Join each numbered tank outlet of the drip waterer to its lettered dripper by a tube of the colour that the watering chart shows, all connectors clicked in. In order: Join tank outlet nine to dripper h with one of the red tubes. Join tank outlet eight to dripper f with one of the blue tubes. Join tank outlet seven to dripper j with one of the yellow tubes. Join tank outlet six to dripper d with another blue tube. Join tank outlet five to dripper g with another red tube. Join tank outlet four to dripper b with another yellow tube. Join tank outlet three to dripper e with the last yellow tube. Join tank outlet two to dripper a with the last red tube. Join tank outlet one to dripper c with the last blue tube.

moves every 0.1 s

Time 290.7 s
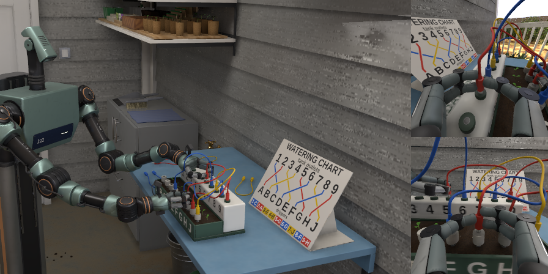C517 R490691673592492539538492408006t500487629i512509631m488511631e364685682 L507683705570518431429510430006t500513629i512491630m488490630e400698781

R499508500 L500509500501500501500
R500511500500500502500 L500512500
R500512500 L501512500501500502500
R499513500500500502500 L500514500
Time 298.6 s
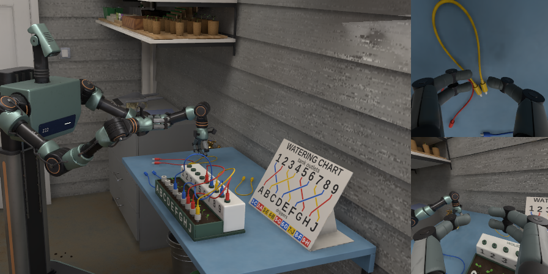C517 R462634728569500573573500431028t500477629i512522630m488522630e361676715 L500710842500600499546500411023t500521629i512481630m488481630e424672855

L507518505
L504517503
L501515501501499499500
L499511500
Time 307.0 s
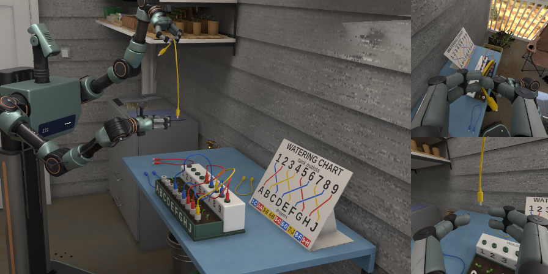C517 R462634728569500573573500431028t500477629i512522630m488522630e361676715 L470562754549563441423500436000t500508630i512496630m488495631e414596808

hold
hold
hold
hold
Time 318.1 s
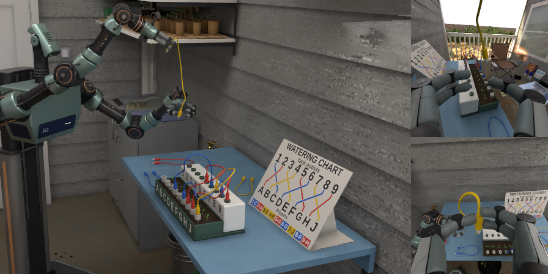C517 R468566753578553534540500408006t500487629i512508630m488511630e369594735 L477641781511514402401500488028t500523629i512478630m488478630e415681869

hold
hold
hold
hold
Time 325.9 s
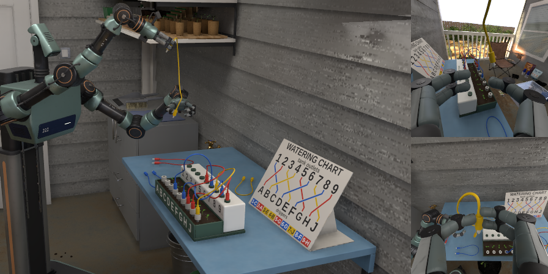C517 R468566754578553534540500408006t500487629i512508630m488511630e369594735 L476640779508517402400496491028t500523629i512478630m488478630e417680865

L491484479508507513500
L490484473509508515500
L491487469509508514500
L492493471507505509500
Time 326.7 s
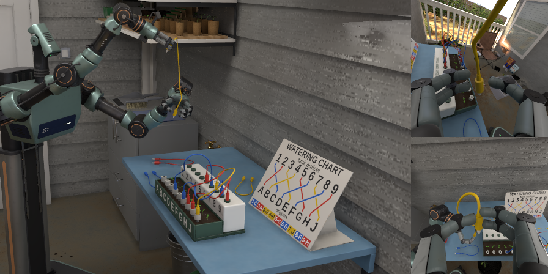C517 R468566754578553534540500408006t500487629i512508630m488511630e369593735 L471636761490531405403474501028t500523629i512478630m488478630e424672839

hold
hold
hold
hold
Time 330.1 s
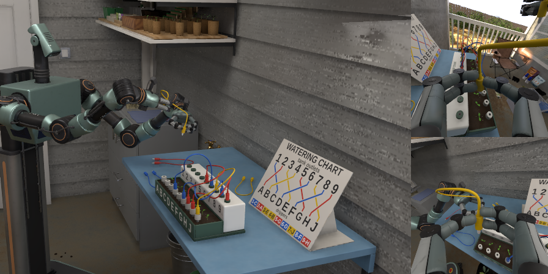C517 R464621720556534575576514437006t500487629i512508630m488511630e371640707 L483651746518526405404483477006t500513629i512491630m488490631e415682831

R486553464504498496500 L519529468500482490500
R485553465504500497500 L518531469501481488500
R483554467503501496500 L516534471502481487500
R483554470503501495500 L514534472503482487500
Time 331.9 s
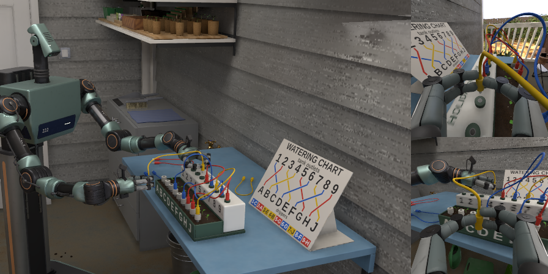C517 R452685696577500563563490423006t500487629i512508630m488511630e340690703 L503678714557519420418509443006t500513629i512491630m488490631e404680805

R500498502 L499499502
R500497503 L499499503
hold
hold
R499499501 L499498501
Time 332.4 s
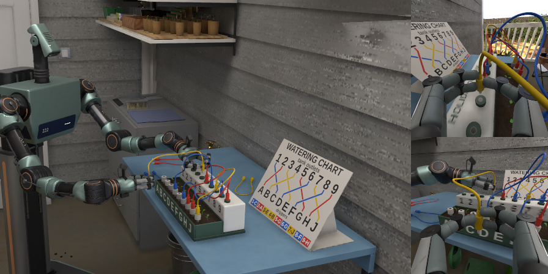C517 R452684696577500563563490423006t500487629i512508630m488511630e341690703 L503678715557519420418509443006t500513629i512491630m488490631e404680805

hold
L498498502498500499500
L497498504495500497500
L497500505494500496500
L497503505495500496500
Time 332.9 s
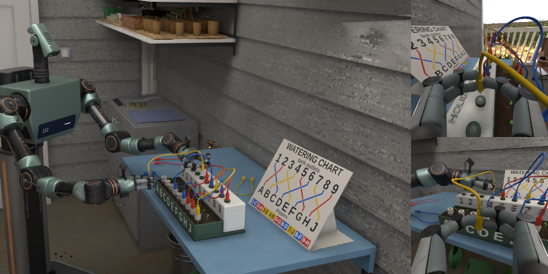C517 R452684696577500563563490423006t500487629i512508630m488511630e341690703 L502678716558513419418509443006t500513629i512491630m488490631e402683806

L498505504496500498500
L498507503498500499500
L499506502
L499506501
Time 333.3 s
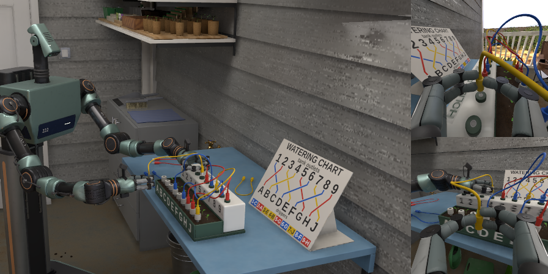C517 R452684696577500563563490423006t500487629i512508630m488511630e341690703 L502680716558509419419508443006t500513629i512491630m488490631e401684808

L499506501
L499507501500500501500
L499507501
L499509501501500501500
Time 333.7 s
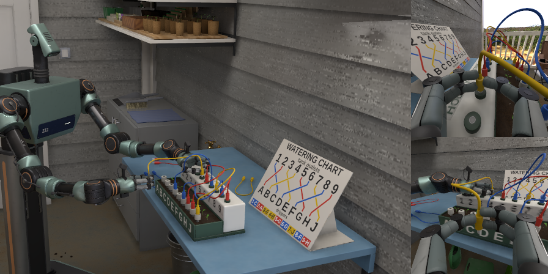C517 R452684696577500563563490423006t500487629i512508630m488511630e341690703 L502683716558509419419508442006t500513629i512491630m488490631e402684808

L499510501
L500511501501500501500
L500513501502500502500
L500515501503500503500
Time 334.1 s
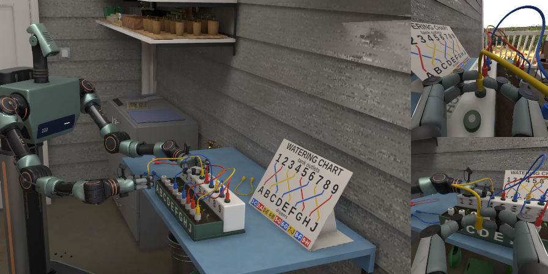C517 R452684696577500563563490423006t500487629i512508630m488511630e341690703 L502684716558510419419508442006t500513629i512491630m488490631e402684808

L499515501502501502500
L499515501498501499500
L499512502
L499507502501500501500
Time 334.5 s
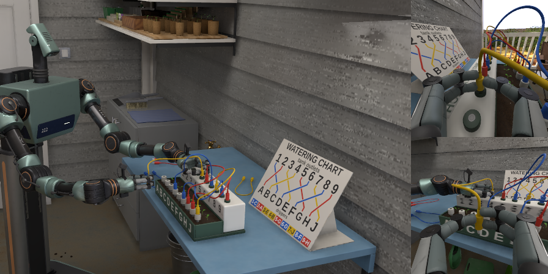C517 R452684696577500563563490423006t500487629i512508630m488511630e341690703 L502684716558507419419508442006t500513629i512491630m488490631e402684808

L499505501
hold
hold
R500499501
hold
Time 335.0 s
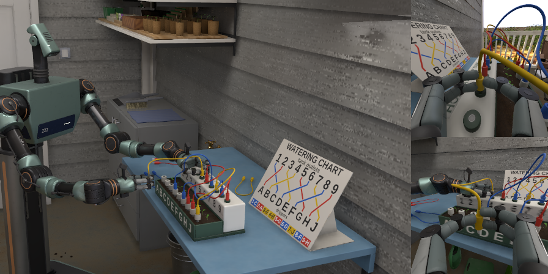C517 R452684696577500563563490423006t500487629i512508630m488511630e341690703 L502684716558509419419508442006t500513629i512491630m488490631e402684808

L499506501502500501500
L499507501503500502500
L500510500504500503500
L500514500506500504500
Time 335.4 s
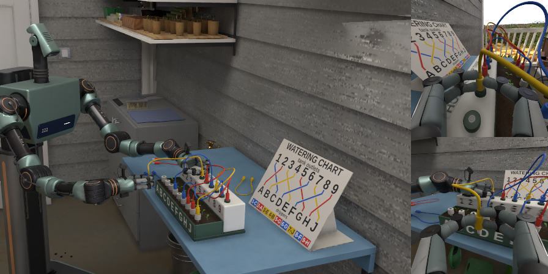C517 R452684696577500563563490423006t500487629i512508630m488511630e341690703 L502684716558513420419508442006t500513629i512491630m488490631e402683807

L500516500505500504500
hold
L499513501499501502500
L499513502495501501500
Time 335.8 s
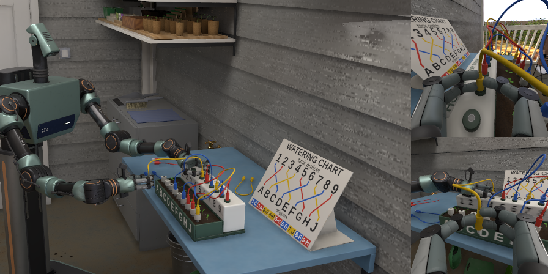C517 R452684696577500563563490423006t500487629i512508630m488511630e341690703 L502685716558515420418507443006t500513629i512491630m488490631e403682807

L498513503495501499500
L498513503497500495500
L498513503499500495500
hold
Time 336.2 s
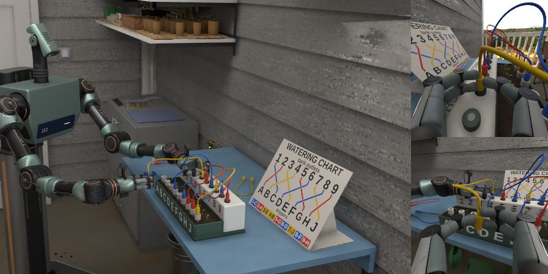C517 R452684696577500563563490423006t500487629i512508630m488511630e341690703 L502685716558507419419509442005t500513629i512491630m488490631e402684808

L498512501503500501500
L498512501506500501500
L498509501505500502500
L498504501502501503500
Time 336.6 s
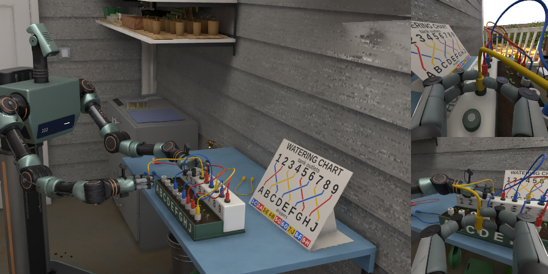C517 R452684696577500563563490423006t500487629i512508630m488511630e341690703 L502685716559511420419510442006t500513629i512491630m488490631e402683807

L498503502t500486491i500511494m500512493
hold
L498503502500500500500
hold
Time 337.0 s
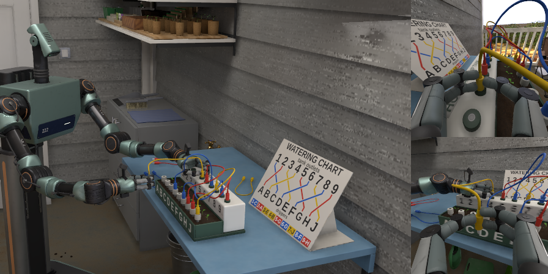C517 R452684696577500563563490423006t500487629i512508630m488511630e341690703 L502685716558512419418509443005t500513629i512491630m488490631e402684807

Li500511494
L499502501t500489493i500508495m500509494
L499500501t500497497i500500498m500501497
L497498504t500505500i500492500m500493500
L494498508t500507500i500490500m500491500
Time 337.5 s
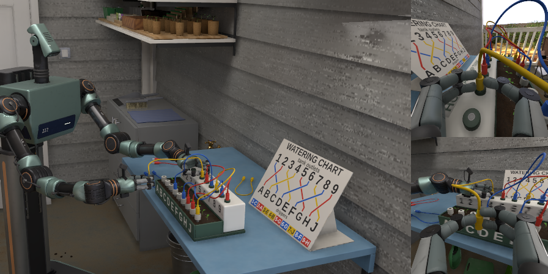C517 R453684696577500563563491423006t500487629i512508630m488511630e341690703 L502685716558513419418509443012t500516629i512487630m488487630e402684807

R497498509501499499500 L490497513t500507501i500490501m500491501
R495497520501499497500 L487495517i500495500m500496500
R495497535503499496500 L482494522t500501500i500499500
R498497548505500496500 L478495528
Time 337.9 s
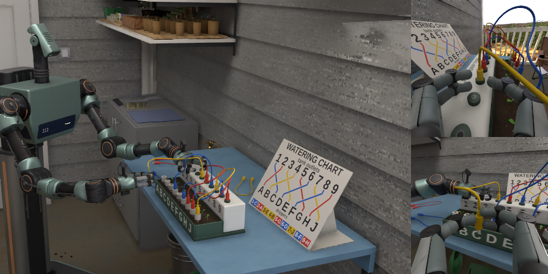C517 R452684706576495564564490423006t500487629i512508630m488511630e339694707 L496684724558512419418509443023t500521629i512481630m488481630e397691811

R509499552505500498500 L474496534
R523502546503500500500 L472496538499500500500
R530504538501500501500 L470497541
R529505531 L467497544
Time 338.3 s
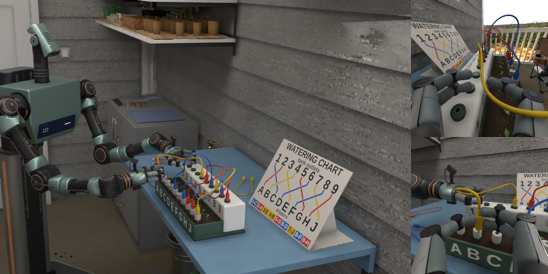C517 R461685723577492564563493423006t500487629i512508630m488511630e344696720 L485683740558512420419509442023t500520629i512481630m488481630e386702820

R522504524499500501500 L466496544
R515502519 L467496542
R508501512 L473497535
R503499505 L480498526
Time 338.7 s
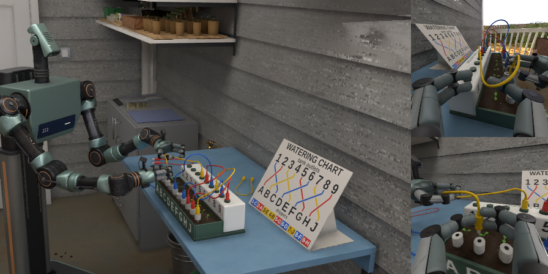C517 R467686730577493564564493423006t500487629i512508630m488511630e350693725 L473682756558512420419509442023t500521630i512481630m488481630e376709835

L488498515
L494499506
hold
Lt500497497
hold
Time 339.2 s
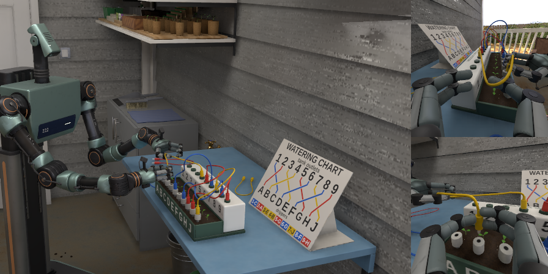C517 R468686730577493564563493423005t500487629i512508630m488511630e350693725 L472682758558512420419508442024t500522631i512481630m488481630e375710839

Lt500496496
hold
R498499500 Lt500496496
hold
Lt500496496
hold
Lt500496496
R498500501
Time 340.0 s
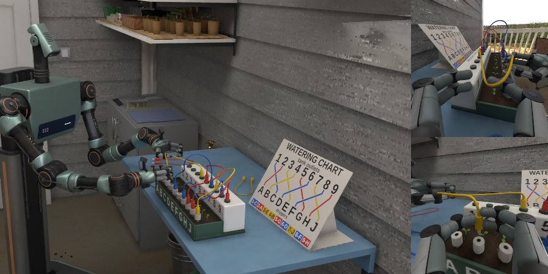C517 R467686729577493564563493423005t500487629i512508630m488511630e349693725 L472682758558512420419508442023t500521630i512481630m488481630e374710838

R498502501 Lt500496496
R499504501
R499506501
R499506501
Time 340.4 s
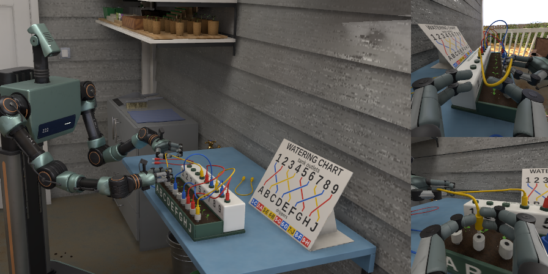C517 R467689730577493564563493423005t500487629i512508630m488511630e349694725 L472682758558512420419508442022t500520630i512481630m488481630e374710838

R498506501 Lt500497496
R498506500501500501500
R498507500
R499507501500500501500
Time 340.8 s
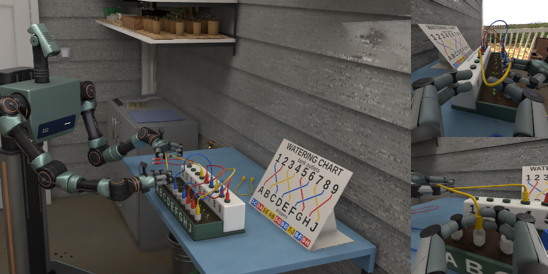C517 R467691729577493564563494423005t500487629i512508630m488511630e349694725 L472682758558512420419509442022t500520629i512481630m488481630e374710838

R499509501
R499510500
R499511500500500502500
R499513500499500503500 Lt500497497
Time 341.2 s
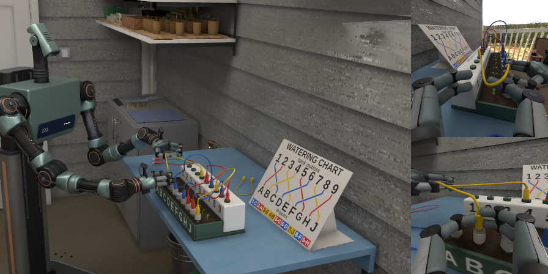C517 R468693730577494564564494423005t500487629i512508630m488511630e350693725 L471681758558512420419509442022t500520629i512481630m488481630e374710838

R499515500498500503500
R499516500
R498516500501500500500
R498514499503500499500
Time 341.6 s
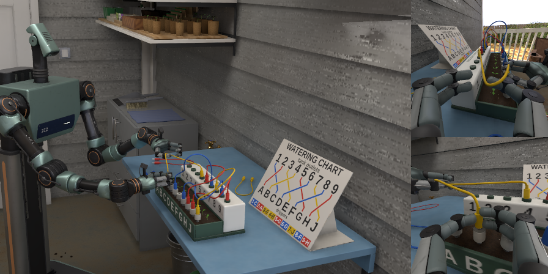C517 R467693730577493564564494423005t500487629i512508630m488511630e350693724 L471681758558512420419509442023t500521629i512481630m488481630e375710838

R498510499
R499505500500500502500
R499502501499500502500
L498498503
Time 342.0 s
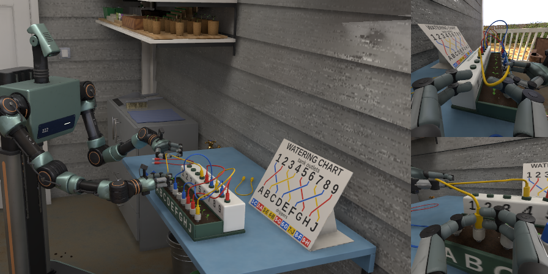C517 R467694729577494564564494423005t500487629i512508630m488510630e350693724 L472682758558512420419509442023t500521629i512481630m488481630e375710838

hold
hold
R498501501t500509494i500493496m500492496 L494500504
R497500500t500502499i500498499m500498499 L489502505t500496497
R493499496t500499500i500501500m500501500 L485503508
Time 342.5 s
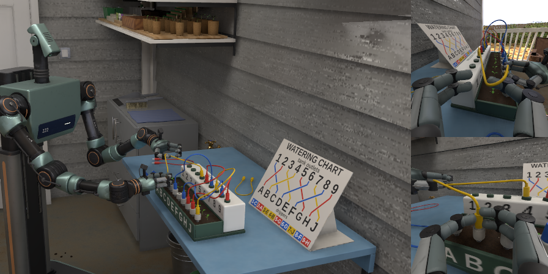C517 R467694729577494564564494423006t500486629i512508630m488511630e349693724 L470682758558512420419509442023t500521630i512481630m488481630e373711839

R488498492t500498500i500503500m500502500 L481503512
R483496489t500497499i500505500m500504499 L477501519t500495495
R482495489t500495499i500508500m500506500 L474500525t500494493
R479494488t500493500i500512500m500511500 L473499530t500492491
